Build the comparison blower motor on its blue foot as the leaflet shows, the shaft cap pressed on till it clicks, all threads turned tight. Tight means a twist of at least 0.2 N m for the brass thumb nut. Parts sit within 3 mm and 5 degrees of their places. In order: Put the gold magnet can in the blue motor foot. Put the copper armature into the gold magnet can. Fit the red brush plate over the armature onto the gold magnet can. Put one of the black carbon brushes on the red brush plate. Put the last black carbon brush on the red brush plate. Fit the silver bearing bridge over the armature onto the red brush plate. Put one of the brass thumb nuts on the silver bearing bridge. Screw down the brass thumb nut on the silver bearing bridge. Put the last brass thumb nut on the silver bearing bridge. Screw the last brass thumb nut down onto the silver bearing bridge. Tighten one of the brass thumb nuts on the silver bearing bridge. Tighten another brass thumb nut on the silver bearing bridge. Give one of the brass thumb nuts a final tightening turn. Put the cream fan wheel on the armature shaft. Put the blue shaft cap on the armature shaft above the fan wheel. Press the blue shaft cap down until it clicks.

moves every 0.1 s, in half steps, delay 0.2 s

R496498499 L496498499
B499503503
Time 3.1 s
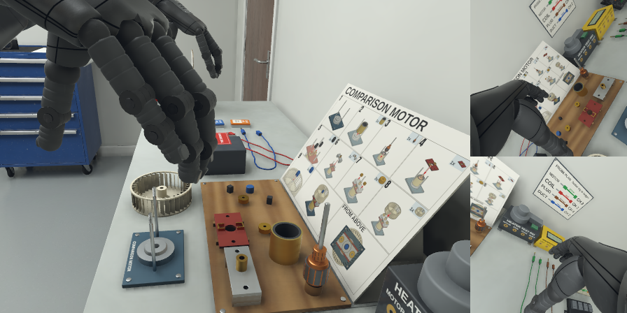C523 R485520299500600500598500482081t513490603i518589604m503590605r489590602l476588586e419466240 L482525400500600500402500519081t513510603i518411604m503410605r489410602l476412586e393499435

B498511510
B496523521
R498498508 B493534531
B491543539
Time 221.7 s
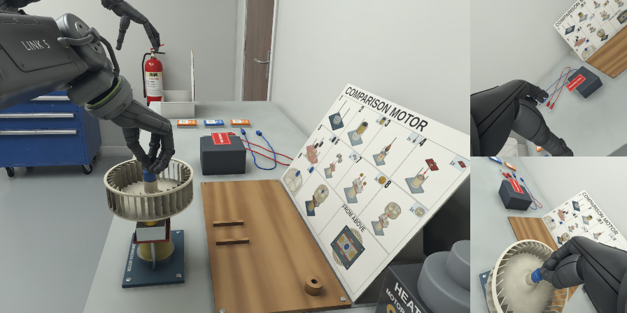C523 R470557371500600501578499563000t511539603i518542605m503541605r489543602l476544592e448511279 L436525489500600500401500484081t513510603i518411604m503410605r489410602l476412586e341500492

R497528497t506533478i498482490m501490494
R497528497t507536474i497480488m502489493
Rt508535472i497480487m501488492
Rt508536471i497480487
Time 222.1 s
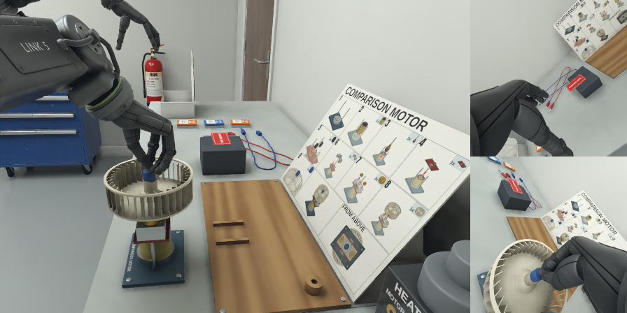C523 R470557371501600501578498562000t511541602i519539604m503541605r489543602l476544592e448512279 L436525489500600500401500484081t513510603i518411604m503410605r489410602l476412586e341500492

Ri497480486m501487492
Ri498480487
R492524493
R491516495t509530474e501498503
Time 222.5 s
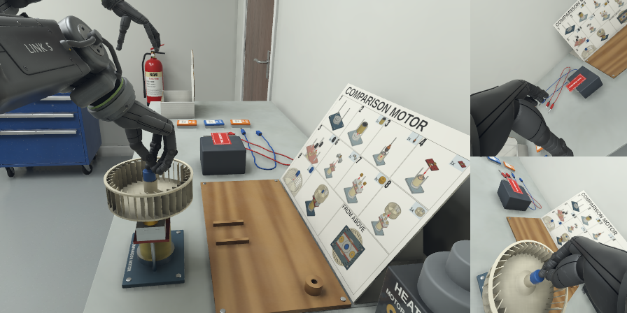C523 R471558371501600501578499562000t511544601i517537603m503542605r489543602l476544592e448512279 L436525489500600500401500484081t513510603i518411604m503410605r489410602l476412586e341500492

R491506495t507523482i499485490m502489494
R490498497t505516490i499489493m501491496
R492490498t503509496i500493495m501493497
R494488498t502501501i501498497m502497498
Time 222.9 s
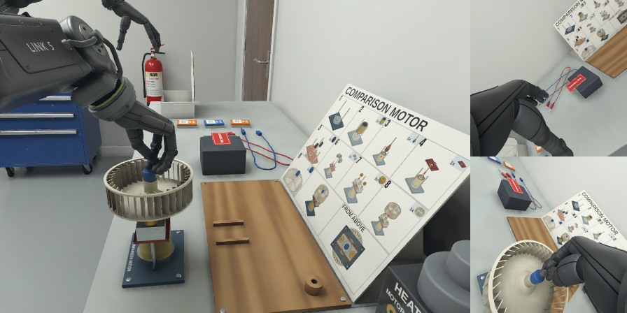C523 R471558371500600501578499562000t511549598i517537603m502542605r489543602l476544592e448511280 L437525489500600500401500484081t513510603i518411604m503410605r489410602l476412586e341500492

Rt501494505i503502499m502499499
R498494499t501490505i504504501m502499499
hold
Rt498488504i501503502m500499500
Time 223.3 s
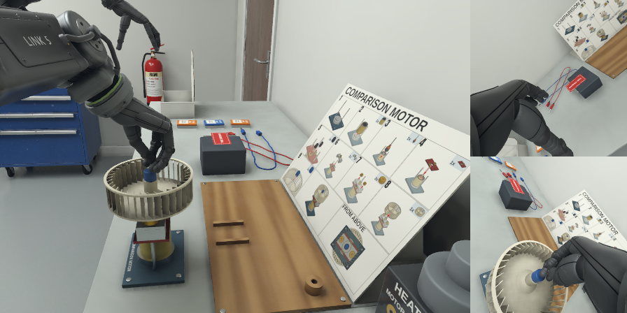C523 R470556371500600500578500562000t511548600i518538601m502542605r489542602l476544592e448510280 L437525489500600500401500484081t513510603i518411604m503410605r489410602l476412586e341500492

Rt497491503i501501501m500498499
Rt497490503i502501501m500500499r500501500l500501500
Rt497483504i502508502m500507500r500507501l500506500
Rt497475504i502517502m500512500r500514501l500513500
Rt496473503i502519501m500512500r501511500
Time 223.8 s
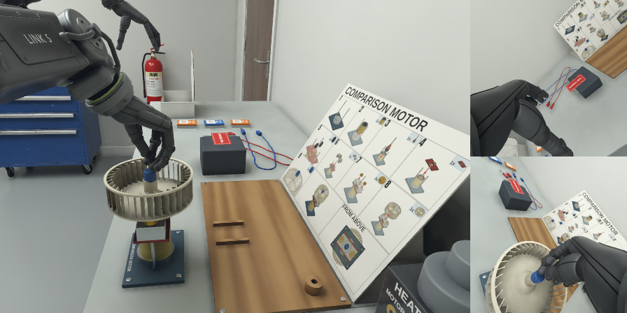C523 R470556371500600500578500563000t512546602i521540603m503543605r489543602l476544592e448510280 L437525489500600500401500484081t513510603i518411604m503410605r489410602l476412586e341500492

Rt499482501i500513500m501511500r501509499
Ri499506500r500506500l501506500
Rt502497500i498502501
Ri498500501
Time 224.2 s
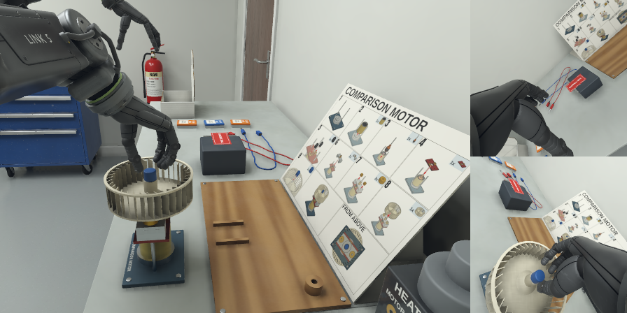C523 R470556371500600500578500563024t509520605i522559604m503556605r490556602l476557592e448510280 L437525489500600500401500484081t513510603i518411604m503410605r489410602l476412586e341500492

Rt502500500i498499501
Ri498499500
R499504497
R498514499
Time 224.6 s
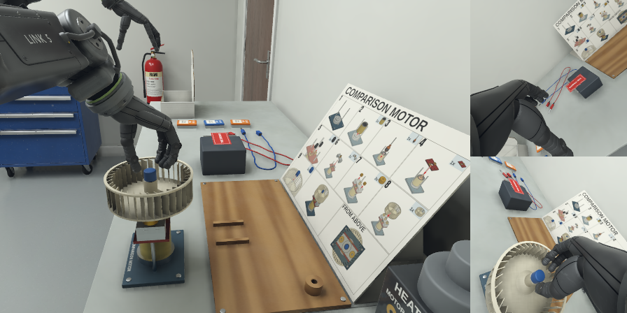C523 R470556371500600500578500563027t511519605i520559605m504558605r489559603l477560592e448510280 L437525489500600500401500484081t513510603i518411604m503410605r489410602l476412586e341500492

R498522499t501501499i499500500
R496526499
R496522499
R497514497
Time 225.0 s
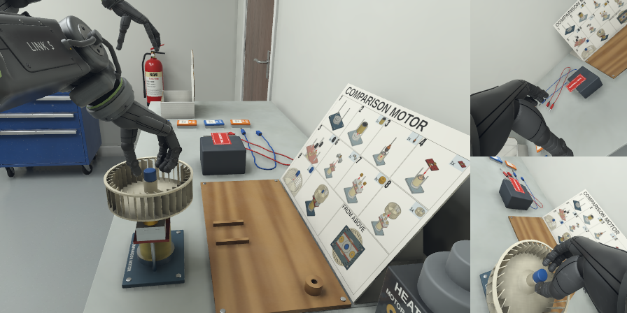C523 R470559371500600500578500563026t512520605i518559605m504558605r489559603l477560592e449511280 L437525489500600500401500484081t513510603i518411604m503410605r489410602l476412586e341500492

hold
R499502497
hold
hold
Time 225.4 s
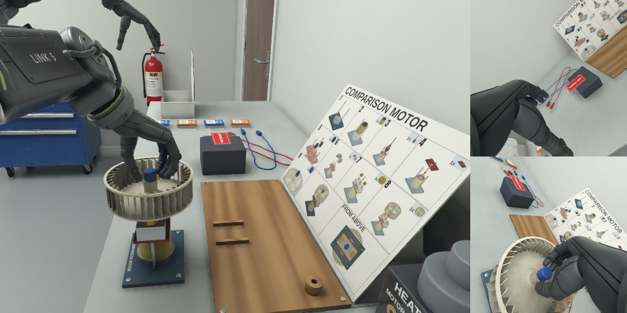C523 R470561371500600500578500563026t512520604i518559605m504558605r489559603l477560592e449512280 L437525489500600500401500484081t513510603i518411604m503410605r489410602l476412586e341500492

Rt500504500i500496500m500495500r500494500l500496500
hold
Rt500504500i500495500m500495500r500494499l500496500
Rt500504500i500495500m500494500r500494499l500495500
Ri500495500m500495500r500494500l500495500
Rt500499500i500495500l500495500
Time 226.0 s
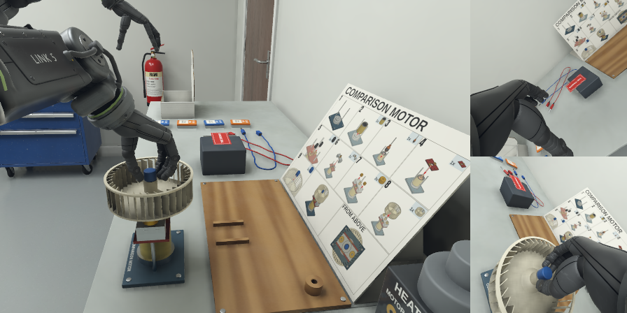C523 R470561371500600500578500563018t512524604i518555605m504554605r489554602l477556592e449513280 L437525489500600500401500484081t513510603i518411604m503410605r489410602l476412586e341500492

Rt500502499i500499499m500498499r500496500l500495500
Rt500504499m500499499
hold
hold
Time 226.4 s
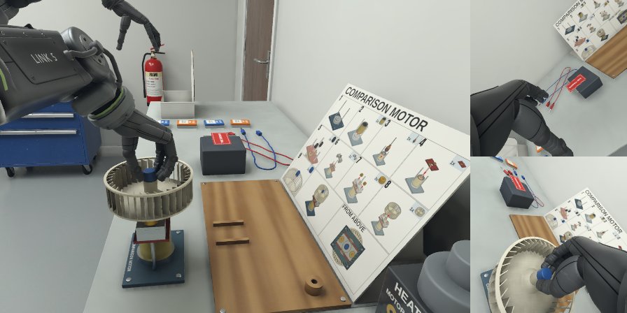C523 R470561371500600500578500563015t512524605i518552606m503551606r489548602l477550592e449513280 L437525489500600500401500484081t513510603i518411604m503410605r489410602l476412586e341500492

R499498497t500503499
R499494497m500498499
R499492497
R499490497
R499490497
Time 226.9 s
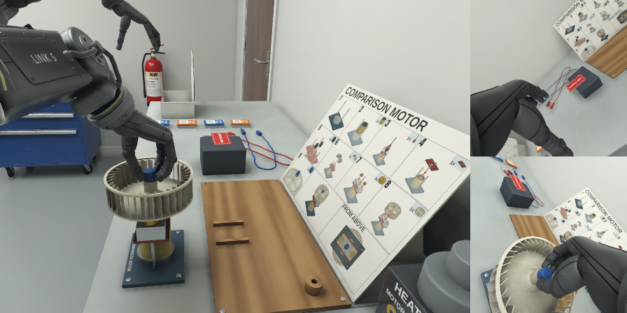C523 R470561371500600500578500563015t513525604i518553605m503552606r489546602l477548592e449512280 L437525489500600500401500484081t513510603i518411604m503410605r489410602l476412586e341500492

hold
hold
hold
hold
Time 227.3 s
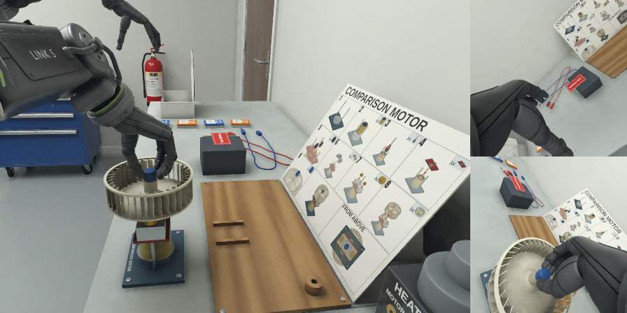C523 R470560371500600500578500563015t513525604i518553605m503552606r489546602l477548592e449512280 L437525489500600500401500484081t513510603i518411604m503410605r489410602l476412586e341500492

Rt500502500
Rt500501500i500499500m500499500
Rt500499500i500501500m500501500r500501500l500501500
Rt500499500i500502500m500502500r500502500l500502500
Rt500498500i500502500m500503500r500503500l500503500
Rt500497500i500503500m500503500r500503500l500503500
Ri500503500m500506500r500508500l500507500
Rt500498500r500510500l500508500
Rl500508500
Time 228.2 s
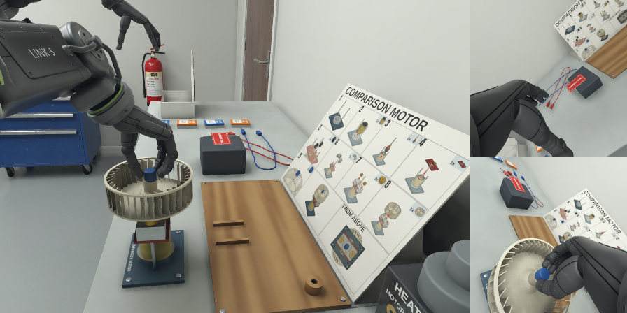C523 R470559371500600500578500563020t512522604i518556605m503554606r489549602l477551592e449512280 L437525489500600500401500484081t513510603i518411604m503410605r489410602l476412586e341500492

hold
R498496499i499501500
R498486499
R498472499
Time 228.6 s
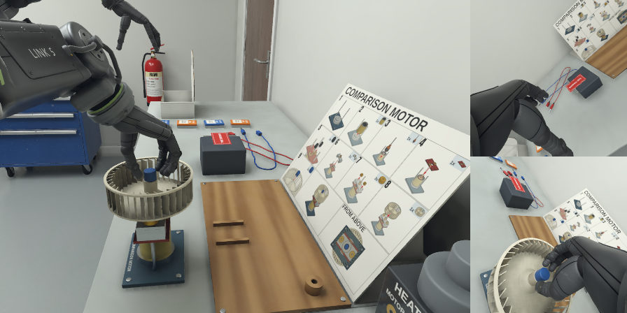C523 R470560371500600500578500563025t512521604i518558605m503559606r489558602l477560592e449512280 L437525489500600500401500484081t513510603i518411604m503410605r489410602l476412586e341500492

R497458497
R497446497e492472498
R497432489e485464493
R497418478
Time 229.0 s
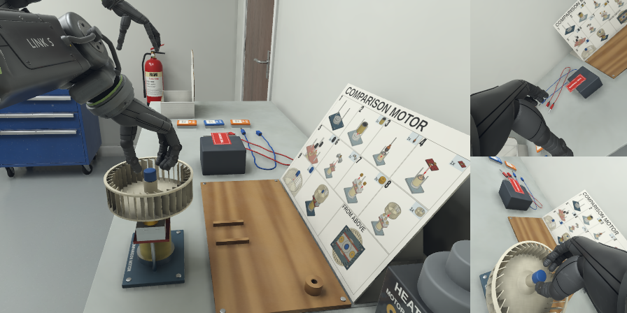C523 R470556371500600500578500562026t512520604i517559605m503559606r489559602l477560592e449510280 L437525489500600500401500484081t513510603i518411604m503410605r489410602l476412586e341500492

R495418456
R493426437
R493442420
R491456413
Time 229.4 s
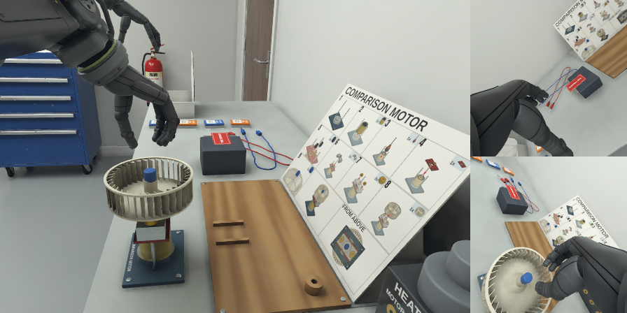C523 R469544369500600500578500563026t512520604i517559605m503559606r489559602l477560592e445505278 L437525489500600500401500484081t513510603i518411604m503410605r489410602l476412586e341500492

R492468422
R493476437
R496486461
hold
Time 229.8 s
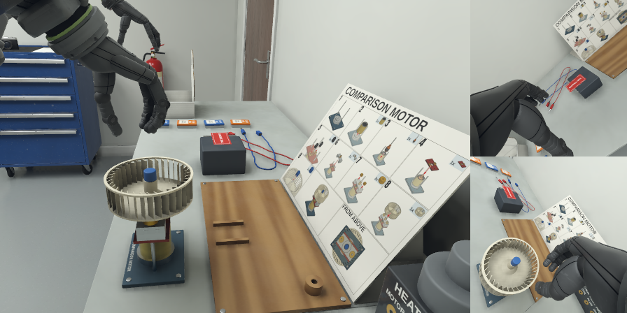C523 R468536355500600500578500562026t512520604i517559605m503559606r489559602l477560592e437506267 L437525489500600500401500484081t513510603i518411604m503410605r489410602l476412586e341500492

hold
hold
hold
hold
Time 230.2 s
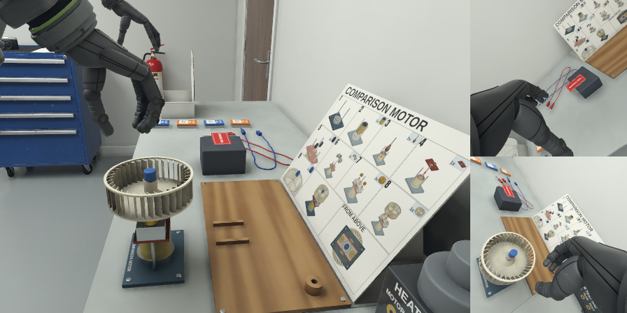C523 R468534351500600500578500563026t512520604i517559605m503559606r489559602l477560592e433507264 L437525489500600500401500484081t513510603i518411604m503410605r489410602l476412586e341500492

hold
hold
hold
hold
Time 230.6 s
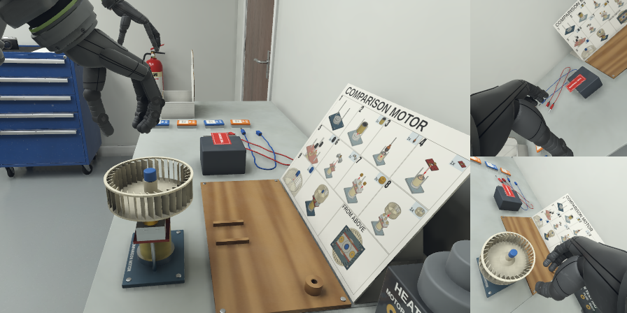C523 R468534351500600500578500563026t512520604i517559605m503559606r489559602l477560592e433507264 L437525489500600500401500484081t513510603i518411604m503410605r489410602l476412586e341500492

hold
hold
hold
hold
